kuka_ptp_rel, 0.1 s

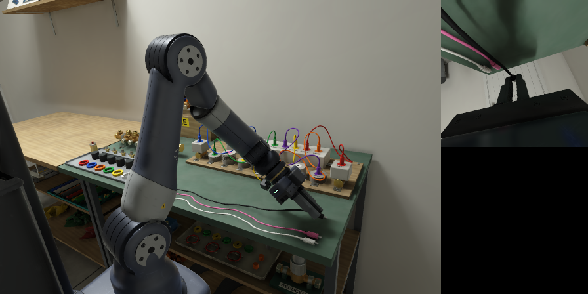R joints 16 29 106 -67 54 -56, 405 -271 916, -3 -77 -64, 100 -5 1, 11. Torso joints 431. Base. Camera -235 -432 1362, 77 53 -37, 54 -84 -8

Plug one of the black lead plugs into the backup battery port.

PTP_REL {A1 1.23, A2 -0.53, A3 -5.54, A4 8.23, A5 3.93, A6 -6.84}
GRIP(0.5)
